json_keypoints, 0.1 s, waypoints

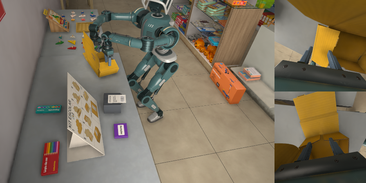R 532 -122 84, 1 0 -100, -100 -5 -1, 58. L 515 130 122, 1 6 -100, 4 -100 -6, 51. Base. Camera 987 1356 972, -40 -65 -65, -88 47 7
{"right": {"points": [530.8, -122.5, 204.3, 571.1, -120.2, 84.8, 493.2, -124.4, 83.9]}, "left": {"points": [514.9, 122.6, 241.5, 516.9, 94.3, 119.7, 514.0, 164.8, 123.8]}, "base": [0.0, 0.0, 0.000]}

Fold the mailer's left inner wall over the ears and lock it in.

{"right": {"points": [531.8, -124.4, 184.6, 570.2, -122.3, 64.2, 490.6, -126.7, 65.1]}, "left": {"points": [516.9, 108.6, 238.7, 519.2, 74.6, 113.2, 515.1, 173.8, 126.2]}, "base": [0.2, -0.3, 0.001]}
